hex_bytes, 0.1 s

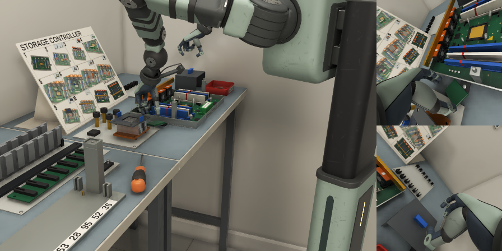R 17 347 1710, 1 100 0, -94 0 35, 34, tips 13 7 93, 13 72 94, 5 36 62, -8 34 55. L -108 438 1265, 17 98 -11, 62 -19 -76, 59, tips 13 -4 105, 20 -76 106, 5 -75 105, -8 -34 56. Base. Camera 481, 1 36 93, 100 -2 0

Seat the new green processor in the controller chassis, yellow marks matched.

80080080080080080092780080080080080080080080080080080080080D8018418167ED7F0439800800800800800800800800800800800800800800800
